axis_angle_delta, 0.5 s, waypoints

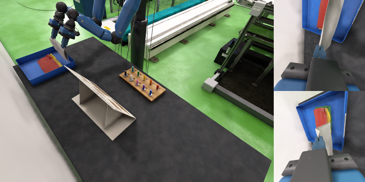R 601 -142 206, 59 6 -81, -80 -8 -59, 2. L 585 30 207, 59 6 -81, -80 -8 -59, 2. Base. Camera 754 1064 786, -43 -51 -75, -79 61 3

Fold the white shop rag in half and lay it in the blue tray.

right position: 7.6 -2.9 -0.7; rotation: 0.15 -0.99 -0.01 1.9; gripper: 0.0
left position: 7.6 -3.0 -0.7; rotation: -0.15 -0.98 0.10 2.0; gripper: 0.0
base: 0.0 0.0 0.0
